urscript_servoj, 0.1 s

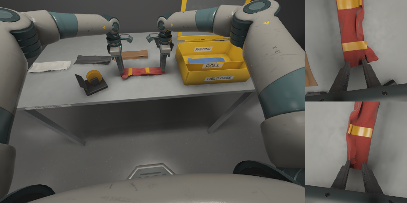R joints 98 18 -113 66 -74 74 -45, 745 -132 887, 0 0 -100, 100 0 0, 34. L joints 98 17 -114 65 -73 74 -46, 749 128 888, 0 0 -100, -100 0 0, 35. Torso joints 670. Base. Head -6 54. Camera 130 -7 1385, 57 -6 -82, -10 -100 0
servoj([1.7112, 0.3088, -1.9748, 1.1570, -1.2963, 1.2938, -0.7890]) # right
rq_move(187) # right
servoj([1.7164, 0.2890, -1.9927, 1.1305, -1.2773, 1.2896, -0.7965]) # left
rq_move(186) # left
set_torso([0.670])
set_base([0.000, 0.000, 0.0000])
set_head([-0.0989, 0.9494])

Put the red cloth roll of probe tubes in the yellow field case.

servoj([1.6844, 0.3004, -1.9963, 1.1458, -1.3015, 1.2581, -0.7922]) # right
rq_move(197) # right
servoj([1.6873, 0.2792, -2.0121, 1.1173, -1.2828, 1.2559, -0.7993]) # left
rq_move(196) # left
set_base([0.000, 0.000, -0.0001])
